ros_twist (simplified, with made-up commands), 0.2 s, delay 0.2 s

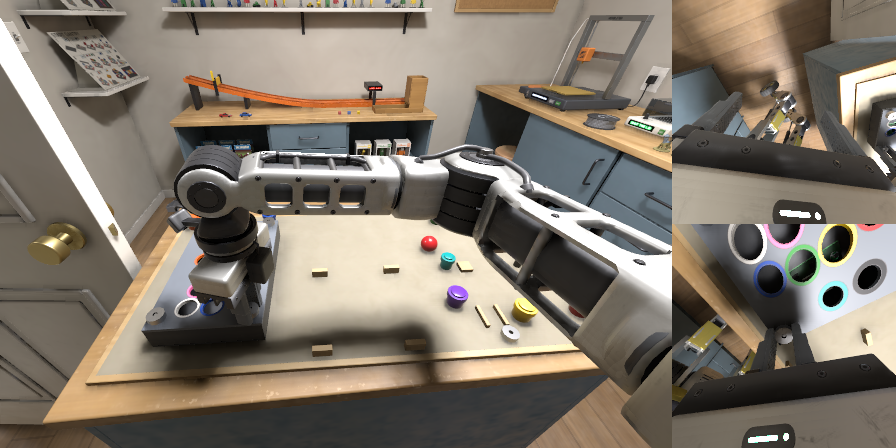R 414 3 70, 0 0 -100, 85 -53 0, 22. L 250 360 194, 0 0 -100, 71 -70 0, 110. Base. Camera 122 -29 418, 76 -27 -59, -34 -94 0

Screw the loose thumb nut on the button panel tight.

right_twist: {linear: {x: 0.000, y: 0.000, z: 0.000}, angular: {x: 0.00, y: 0.00, z: -2.24}}
right_gripper: {position: 0.016}
left_twist: {linear: {x: 0.000, y: 0.000, z: 0.000}, angular: {x: 0.00, y: 0.00, z: 0.00}}
left_gripper: {position: 0.110}
cmd_vel: {linear: {x: 0.000, y: 0.000}, angular: {z: 0.00}}
